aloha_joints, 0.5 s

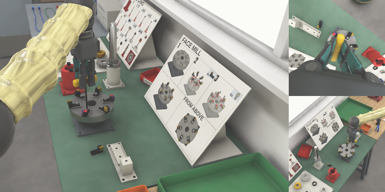R joints 114 33 83 94 110 95 -131, 750 -74 209, 0 0 -100, -22 98 0, 17. Torso joints 474. Camera 570 -916 700, 35 76 -54, 92 -39 5
[1.993, 0.575, 1.453, 1.646, 1.926, 1.660, -2.294, 0.15, 0.474]

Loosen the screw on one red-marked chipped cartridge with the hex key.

[2.035, 0.571, 1.405, 1.640, 1.962, 1.635, -1.868, 0.00, 0.474]
